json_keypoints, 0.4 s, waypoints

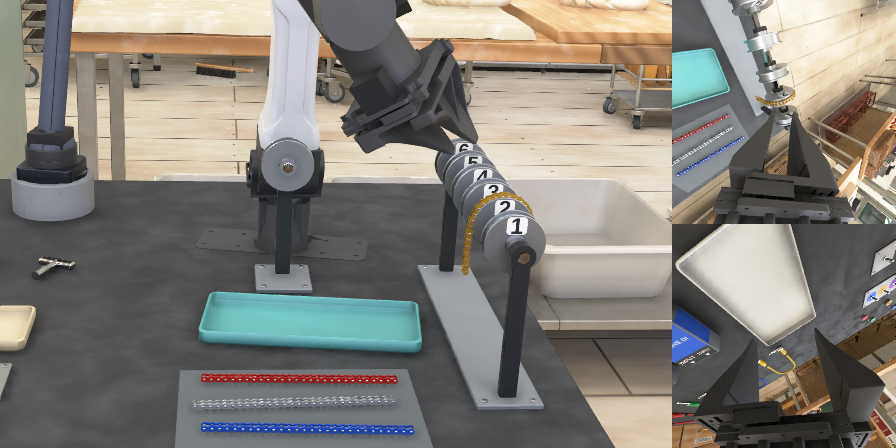R 350 -327 115, 31 29 -91, 3 95 31, 75. L 317 491 219, -12 58 -81, 28 80 53, 22. Camera 1287 473 489, -93 -8 -35, -11 99 4
{"right": {"points": [313.2, -361.6, 223.6, 349.0, -372.5, 100.1, 351.8, -282.2, 129.4]}, "left": {"points": [330.9, 421.1, 315.5, 322.9, 507.7, 230.1, 311.0, 474.2, 207.6]}}

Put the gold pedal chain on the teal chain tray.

{"left": {"points": [340.1, 430.5, 305.1, 332.8, 522.7, 226.5, 309.1, 500.5, 211.0]}}
